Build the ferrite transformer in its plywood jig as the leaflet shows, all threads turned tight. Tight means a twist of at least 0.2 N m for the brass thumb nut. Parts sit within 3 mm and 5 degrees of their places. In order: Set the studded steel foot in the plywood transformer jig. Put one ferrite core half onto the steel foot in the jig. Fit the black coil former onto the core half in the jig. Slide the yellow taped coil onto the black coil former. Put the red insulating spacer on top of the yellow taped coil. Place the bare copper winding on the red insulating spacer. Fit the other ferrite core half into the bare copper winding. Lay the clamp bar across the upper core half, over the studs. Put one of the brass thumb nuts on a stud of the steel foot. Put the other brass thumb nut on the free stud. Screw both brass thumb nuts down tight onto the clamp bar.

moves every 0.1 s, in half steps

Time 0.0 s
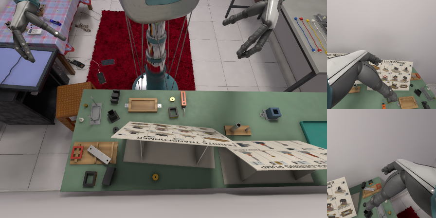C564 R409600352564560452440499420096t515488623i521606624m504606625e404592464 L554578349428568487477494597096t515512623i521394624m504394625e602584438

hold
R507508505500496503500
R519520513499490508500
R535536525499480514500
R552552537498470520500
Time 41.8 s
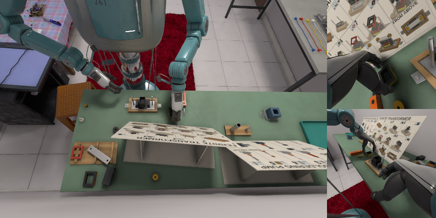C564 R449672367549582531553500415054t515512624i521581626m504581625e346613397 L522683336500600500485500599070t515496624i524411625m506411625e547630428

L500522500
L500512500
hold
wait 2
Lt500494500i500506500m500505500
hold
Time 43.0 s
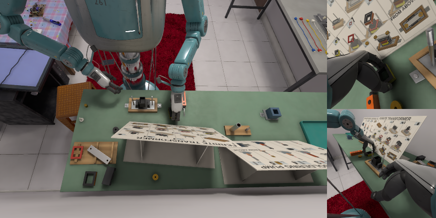C564 R449672367549582531553500415054t515512624i521581626m504581625e346613397 L522685336500600500485500599053t515488624i524421625m506420625e546630428

Lt501500500m500501500
Lt501491499i499504500m500503499
Lt501482498i500508499m500506498
Lt501477497i500511499m500509498
Lt501479497
L500494500t501478497i499512499m499511498
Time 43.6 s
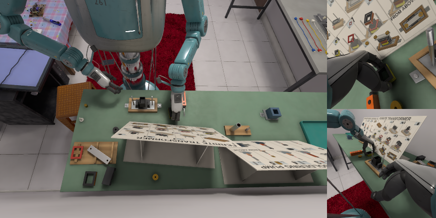C564 R449672367549582531553500415054t515512624i521581626m504581625e346613397 L522685336500600500485500599051t515486624i524421625m507421625e546630428

L500486500
L500470500
L499452498
L487434498
L469422495498502501500
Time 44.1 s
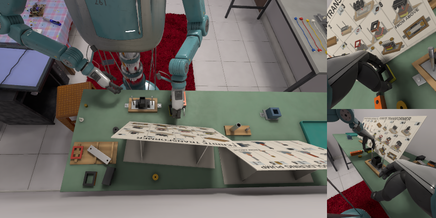C564 R449672367549582531553500415054t515512624i521581626m504581625e346613397 L522676336500600500485500599050t515487624i524422626m506422625e547629427

L447418493498504501500e488506468
L424420494500506503500
L410426503500506503500
L405436521500506503500
L403448538500504500500
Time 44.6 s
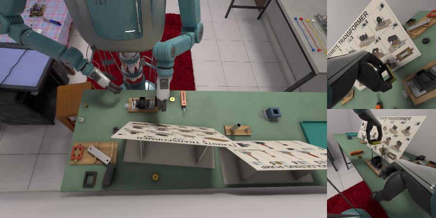C564 R449672367549582531553500415054t515512624i521581626m504581625e346613397 L502656337498600499490501599050t515487624i524422626m506422625e539633419

L401460548502504499500
L414486541503506497500
L437526525503506497500
L465554511502504499500
L485560505
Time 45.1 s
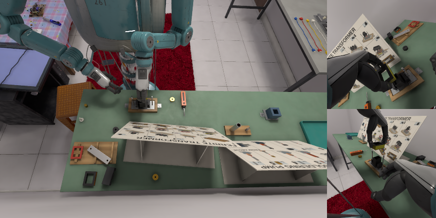C564 R449672367549582531553500415054t515512624i521581626m504581625e346613397 L483657345500600500494500600050t515487624i524422626m506422625e527635420

L497554503500502500500e516498515
L500546500
L502532499
L500514500
hold
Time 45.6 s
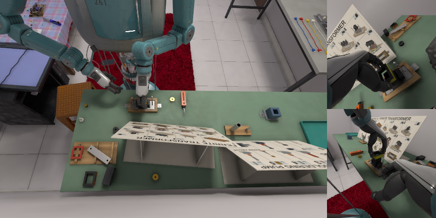C564 R449672367549582531553500415054t515512624i521581626m504581625e346613397 L483667345500600500495500600050t515487624i524422626m506422625e529635423

hold
L500504500498500501500
L500508500
L500510500498500501500
L499508498
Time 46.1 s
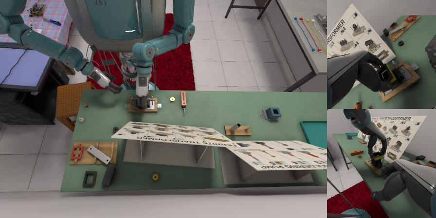C564 R449672367549582531553500415054t515512624i521581626m504581625e346613397 L482669345500600499495501600050t515487624i524422626m506422625e530635424

L500508500
L500508500
hold
hold
hold
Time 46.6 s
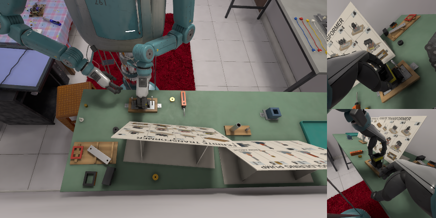C564 R449672367549582531553500415054t515512624i521581626m504581625e346613397 L482670345499600499495501600050t515487624i524422626m506422625e530635424

L500510500
L500520500
L500526500
L500526500
L500524500
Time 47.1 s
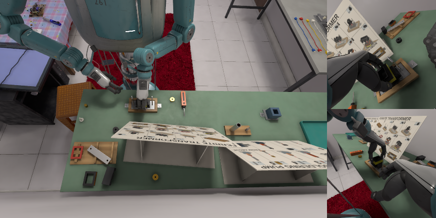C564 R449672367549582531553500415054t515512624i521581626m504581625e346613397 L482676345500600499495501600050t515487624i524422626m506422625e530635425

L501522502
L500518500
L500512500
L500506500
hold
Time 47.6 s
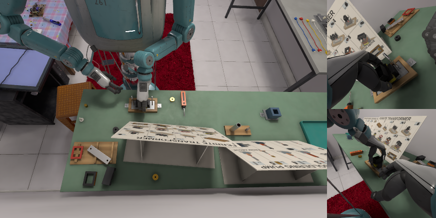C564 R449672367549582531553500415054t515512624i521581626m504581625e346613397 L482679345499600499495501600050t515487624i524422626m506422625e530635426

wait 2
Rt500498501i499504501m500495498
Rt500490501i497512501m500482489
Rt501482500i496518500m501468471
Rt500480498i495519497m502469458
Rt501485498m501484465
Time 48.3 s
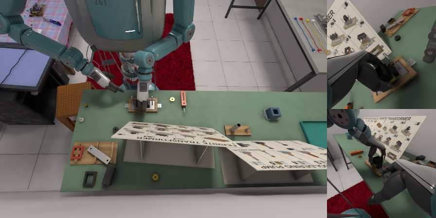C564 R449672367549582531553500415065t515495625i517601626m505549596e346613397 L482679345499600499495501600050t515487624i524422626m506422625e530635426

Rt500493498m501494479
Rt500497499
Rm501499496
hold
Rm500500499
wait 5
Li498512498m501510498
hold
hold
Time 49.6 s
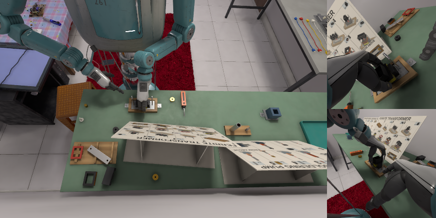C564 R449672367549582531553500415071t515488623i515604624m506544574e346613397 L482679345499600499495501600050t515487624i523422626m507422625e530635426

hold
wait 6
R496500483500504500500t500510501i500493501 L500500500t501489499i500506499m500505499
R489500459498510501500i500489501 Lt501500500i500501500m500501500
R483500431497518503500t500509501i500495500 Lt500501500i500499500m500499500
R476502410497524503500t500505501i500500499 L500496500t500501500i500498500m500498500
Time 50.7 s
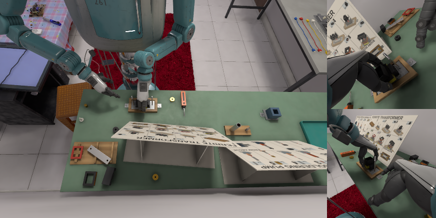C564 R446672356550583525545499411056t515498624i515595626m506544574e347613395 L483679345499600499495501600054t515489625i523420626m507420626e530635426

R466502398494532505500i500501499e508504494 L500480500t500501500i500498500m500498500
R456502393489538509500t500508501i500495501m500500499 L500462500t500502500i500497500m500497500
R448504392487538516500t500501500i500498500m500500499 L500444500t500508500i500492500m500492500
R443506396487536522500t500503500i500495501 L500430500i500491500m499491500e499502483
R443506396491530526500t500510500i500488500m500500497 L499424498e496502477
